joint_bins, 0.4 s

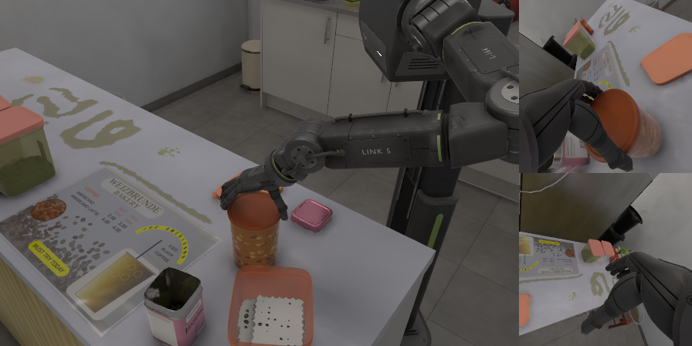R joints 157 7 -121 83 -55 71 -118, 474 29 1521, 0 0 -100, 100 0 0, 81, tips 13 -10 103, 18 89 104, 3 90 105, -11 90 102, -24 88 86. L joints -40 88 20 116 81 -34 -4, 437 361 1111, 3 1 -100, -86 50 -2, 81, tips 13 20 99, 17 -95 101, 3 -97 101, -11 -93 101, -24 -88 85. Torso joints 935. Camera 483 978 1652, -7 -80 -59, -100 9 0

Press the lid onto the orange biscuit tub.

128 128 128 128 128 128 128 255 128 128 128 128 128 128 128 128 128 128 128 128 128 128 128 129 125 129 129 127 125 127 255 128 128 128 128 128 128 128 128 128 128 128 128 128 128 128 128
